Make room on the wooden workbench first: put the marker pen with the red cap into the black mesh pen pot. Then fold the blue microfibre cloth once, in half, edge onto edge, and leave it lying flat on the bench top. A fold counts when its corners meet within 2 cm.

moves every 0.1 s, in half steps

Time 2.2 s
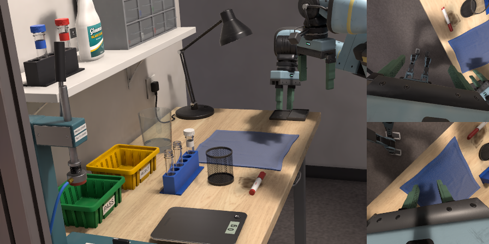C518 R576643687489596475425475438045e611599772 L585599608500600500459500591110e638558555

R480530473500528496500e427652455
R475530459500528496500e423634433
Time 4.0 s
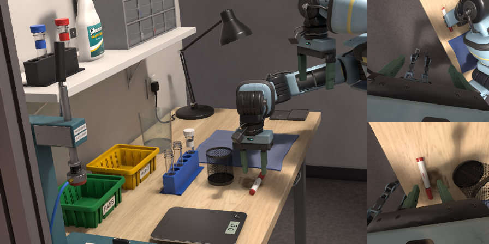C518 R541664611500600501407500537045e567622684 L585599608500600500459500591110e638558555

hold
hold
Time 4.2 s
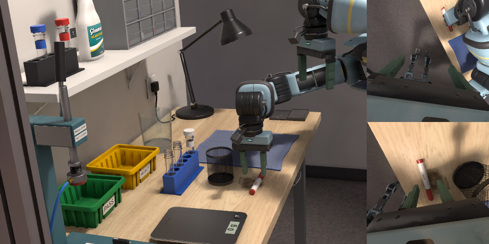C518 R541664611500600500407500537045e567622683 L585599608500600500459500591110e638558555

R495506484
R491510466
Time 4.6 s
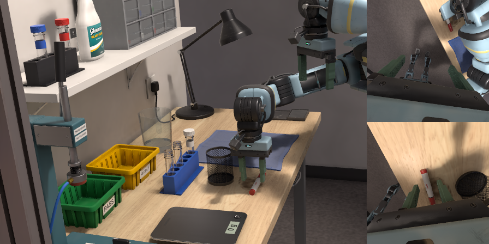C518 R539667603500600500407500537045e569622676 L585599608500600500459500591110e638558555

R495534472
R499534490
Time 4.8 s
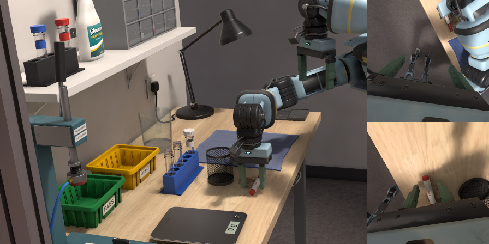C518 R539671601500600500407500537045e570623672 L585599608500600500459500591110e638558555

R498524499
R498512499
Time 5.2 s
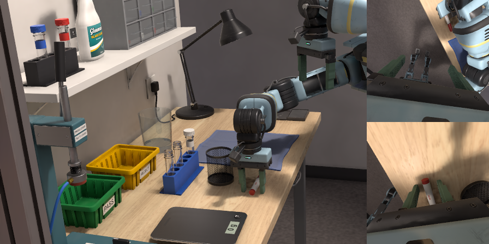C518 R538674601500600500407500537045e571624672 L585599608500600500459500591110e638558555

R501500503498500499460
R499500502498500499460
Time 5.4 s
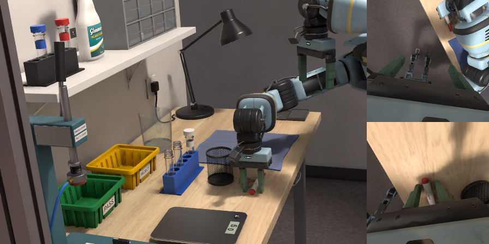C518 R538674601500600499407501537030e571624672 L585599608500600500459500591110e638558555

R500500500500500500463
hold
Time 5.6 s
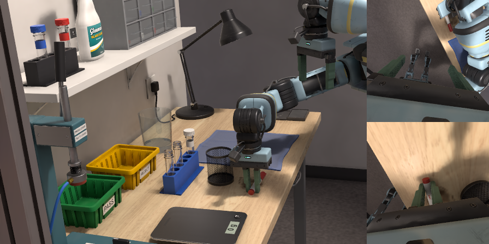C518 R538674601500600499407500537016e571624672 L585599608500600500459500591110e638558555

hold
hold
R500496500
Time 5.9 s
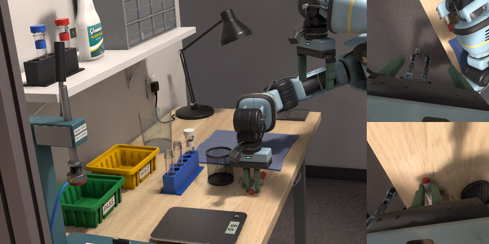C518 R539674601500600499407500537016e571624672 L585599608500600500459500591110e638558555

R500482500
R500464500
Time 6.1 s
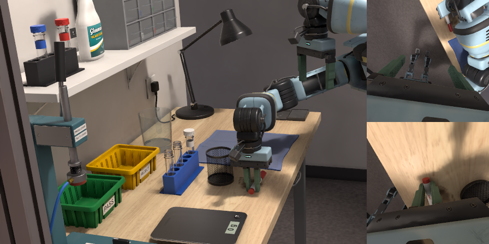C518 R539672601500600500407500537016e570624672 L585599608500600500459500591110e638558555

R500450500
R498446499
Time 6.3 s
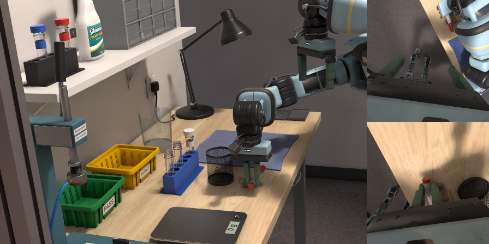C518 R539667601500600499407500537016e570621672 L585599608500600500459500591110e638558555

R500466500500498500500
hold
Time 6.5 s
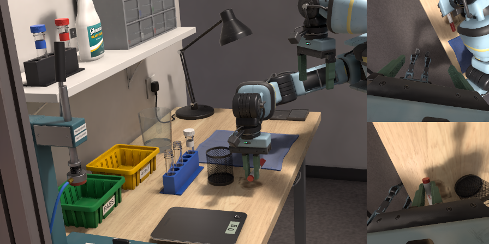C518 R539662601500600499407500537016e570619672 L585599608500600500459500591110e638558555

R500500500
hold
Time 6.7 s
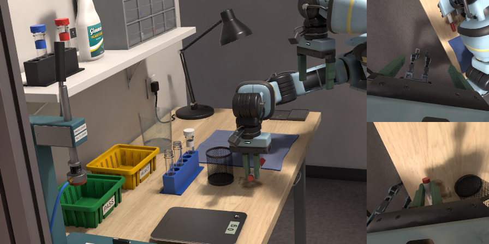C518 R538662601500600499407500536016e570619672 L585599608500600500459500591110e638558555

R498494499497500501500
R491464500488500505500
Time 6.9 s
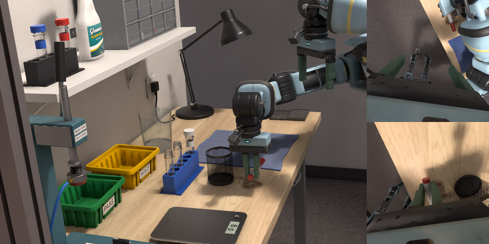C518 R538661601499600498407500536016e570619673 L585599608500600500459500591110e638558555

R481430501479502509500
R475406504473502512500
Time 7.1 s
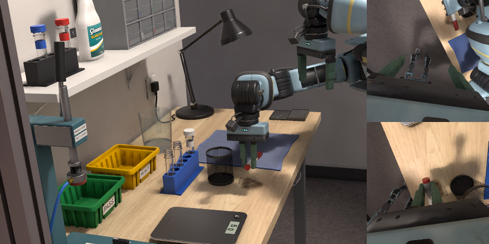C518 R536652601495599488407500537016e568616677 L585599608500600500459500591110e638558555

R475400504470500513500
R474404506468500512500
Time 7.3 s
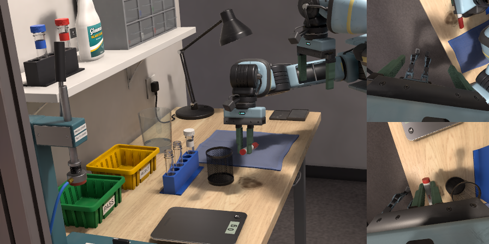C518 R533641602490597477407500537016e567613682 L585599608500600500459500591110e638558555

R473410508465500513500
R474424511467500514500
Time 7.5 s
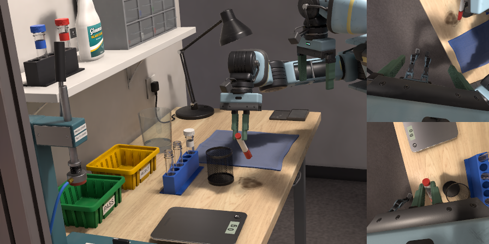C518 R530631603486592464407500536016e566611688 L585599608500600500459500591110e638558555

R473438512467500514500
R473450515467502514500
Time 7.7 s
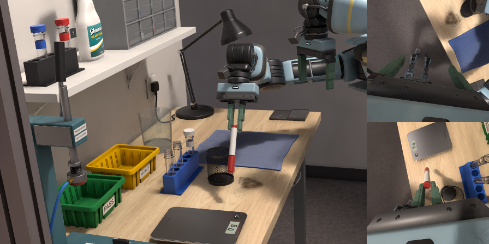C518 R527625604481586453407500536016e565611693 L585599608500600500459500591110e638558555

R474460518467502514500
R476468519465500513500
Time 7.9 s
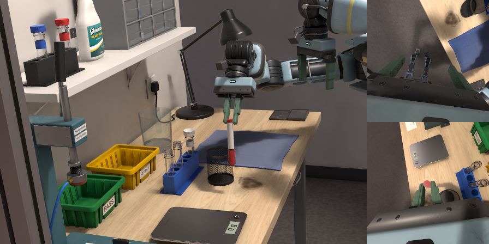C518 R525621606477578442407500537016e565613700 L585599608500600500459500591110e638558555

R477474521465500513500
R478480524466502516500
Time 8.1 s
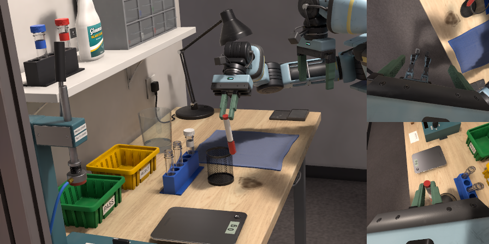C518 R522618608473569432407500537016e566617706 L585599608500600500459500591110e638558555

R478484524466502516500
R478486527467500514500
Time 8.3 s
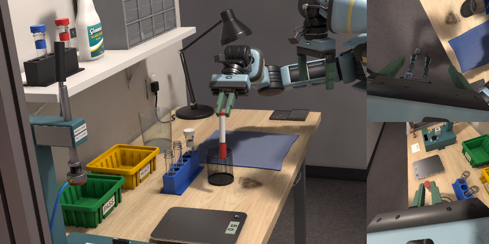C518 R520616611470558424407500537016e567621712 L585599608500600500459500591110e638558555

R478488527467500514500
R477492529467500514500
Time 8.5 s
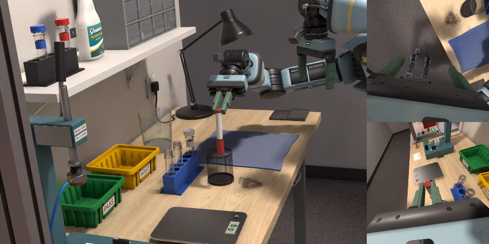C518 R518615614467546418407500537016e569626718 L585599608500600500459500591110e638558555

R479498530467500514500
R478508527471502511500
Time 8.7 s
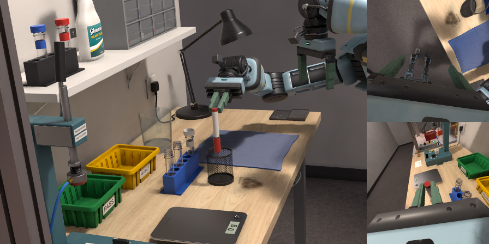C518 R515615617465534413407500537016e572630723 L585599608500600500459500591110e638558555

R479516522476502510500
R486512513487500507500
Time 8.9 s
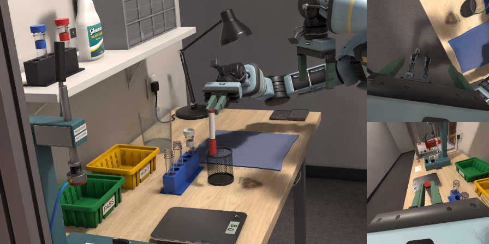C518 R513617620464526410407500537015e574635726 L585599608500600500459500591110e638558555

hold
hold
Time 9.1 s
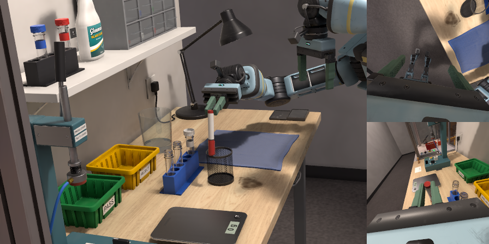C518 R513617620464525410407500537015e575636726 L585599608500600500459500591110e638558555

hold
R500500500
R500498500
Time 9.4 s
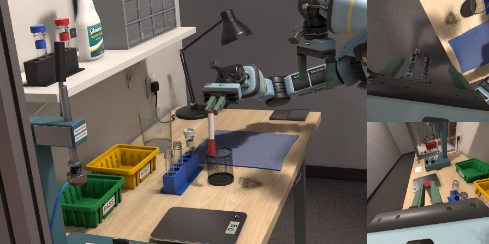C518 R513617620464525410407500537015e575636726 L585599608500600500459500591110e638558555

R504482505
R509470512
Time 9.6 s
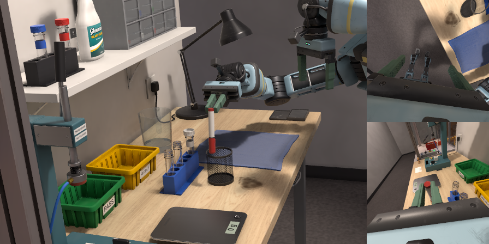C518 R514614620464525410407500537015e575635726 L585599608500600500459500591110e638558555

R519478528
R526500540
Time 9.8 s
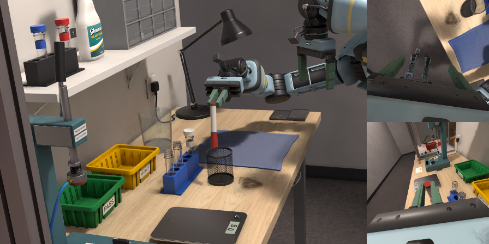C518 R516613624464526410407500537016e576634729 L585599608500600500459500591110e638558555

R523534533
R513562518
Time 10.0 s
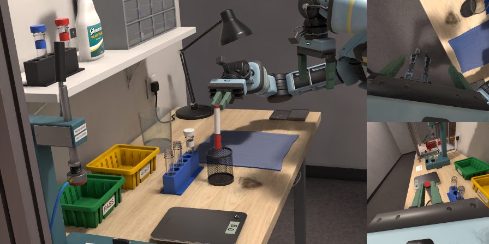C518 R518618627464526410407500537015e578635734 L585599608500600500459500591110e638558555

R503578506
R499580502
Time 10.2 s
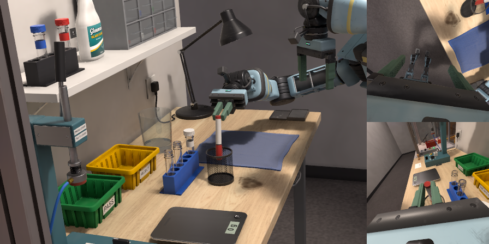C518 R518627628464525410407500537015e581638736 L585599608500600500459500591110e638558555

R500572500
R502562501
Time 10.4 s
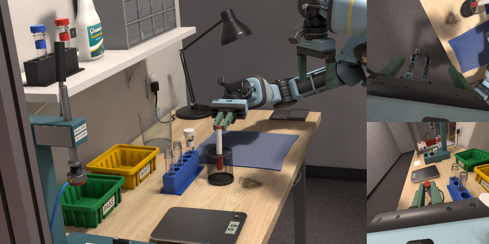C518 R518634628465525410407500537015e583642737 L585599608500600500459500591110e638558555

R500546500
R500532500
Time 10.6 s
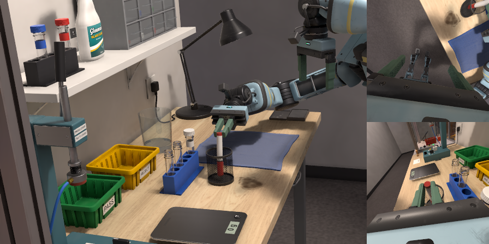C518 R518639628465525410407500537015e584644737 L585599608500600500459500591110e638558555

R500518500502500501500
hold
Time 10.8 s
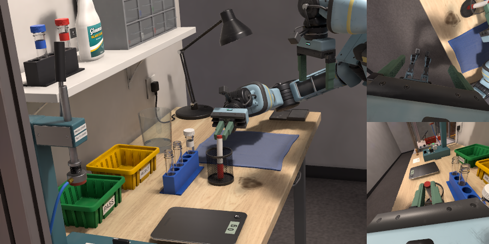C518 R519640628465525410407500537015e585645737 L585599608500600500459500591110e638558555

hold
hold
R500500500500500500527
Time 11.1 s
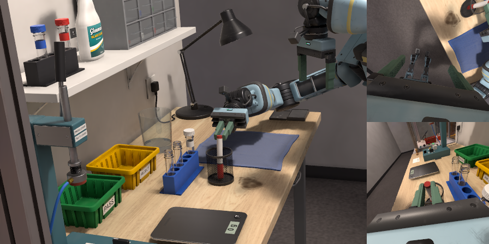C518 R519640628465526410407499537015e585645737 L585599608500600500459500591110e638558555

hold
hold
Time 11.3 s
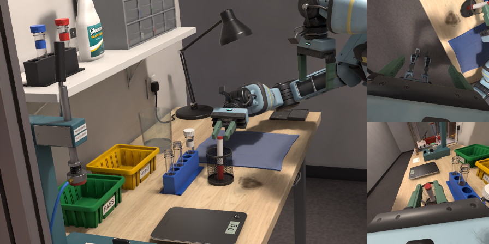C518 R519640628465526410407499537036e585645737 L585599608500600500459500591110e638558555

hold
hold
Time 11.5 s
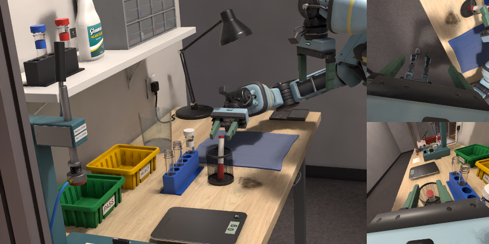C518 R519640628465526410407499537042e585645737 L585599608500600500459500591110e638558555

hold
R503486506
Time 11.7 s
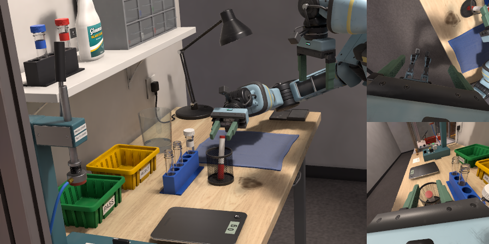C518 R519640628465526410407499537042e585645737 L585599608500600500459500591110e638558555

R506462517
R516446525503494504503
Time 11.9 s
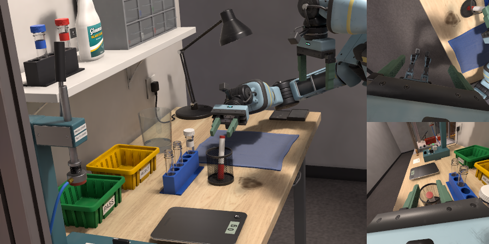C518 R519636630464526410407499537042e585643739 L585599608500600500459500591110e638558555

R528446524509484509500
R531458519513476514500
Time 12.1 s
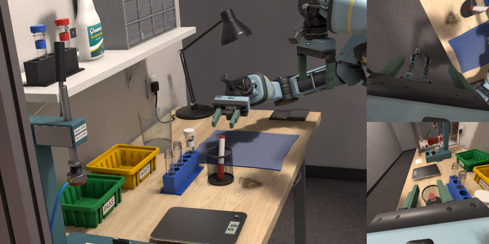C518 R522630632468527409405495532045e585640741 L585599608500600500459500591110e638558555

R530476512516472516500
R528492504516472516500
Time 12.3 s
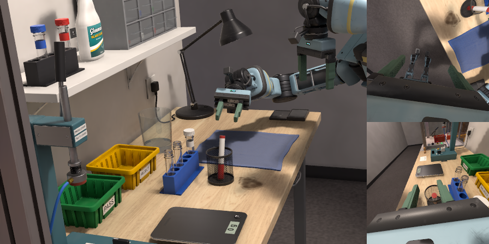C518 R525628634476531408403488521045e584637742 L585599608500600500459500591110e638558555

R527498501516470516500
R528502499516470516500
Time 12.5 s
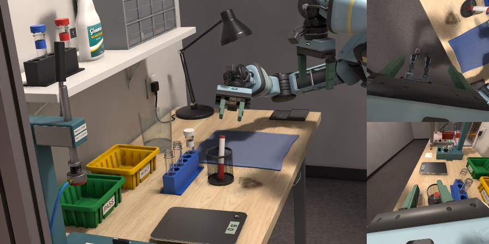C518 R528627634484536408402480509045e583637741 L585599608500600500459500591110e638558555

R526504498516472516500
R525506500516472516500
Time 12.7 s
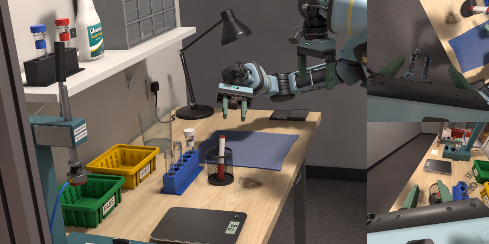C518 R531628634492541409404474497045e582636740 L585599608500600500459500591110e638558555

R523508499516470516500
R524510497516470516500
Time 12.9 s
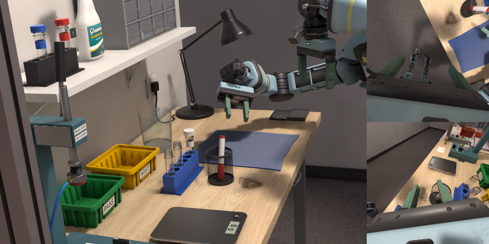C518 R534629634499546411406468484045e580635738 L585599608500600500459500591110e638558555

R524512497517472519500
R523512499517472519500
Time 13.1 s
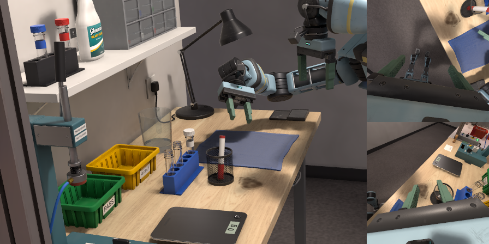C518 R536630634505552415411463472045e579634736 L585599608500600500459500591110e638558555

R523512499516472516500
R523514499516472516500
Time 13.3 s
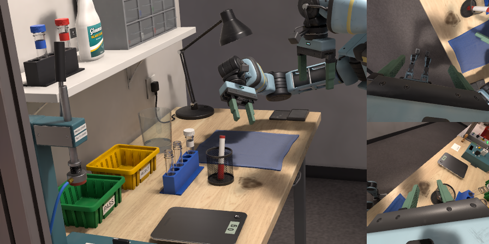C518 R539631634510558419418460460045e577633734 L585599608500600500459500591110e638558555

R522514501516472516500
R522516501518470517500
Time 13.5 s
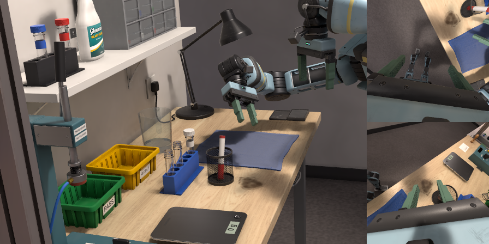C518 R542633634515564424425457449045e576632732 L585599608500600500459500591110e638558555

R522516501518472517500
R522516501516472516500
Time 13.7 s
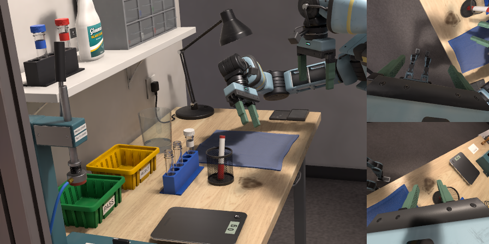C518 R544635634518570431434457438045e575631730 L585599608500600500459500591110e638558555

R522518501516472516500
R520520502516472516500
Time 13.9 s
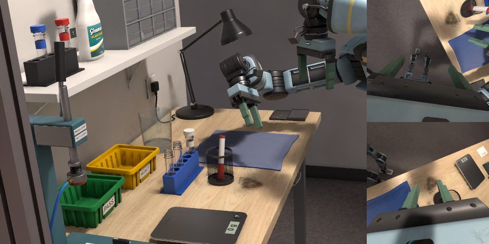C518 R546637635521576438444457429045e574630728 L585599608500600500459500591110e638558555

R520520502516470516500
R521524503518470517500
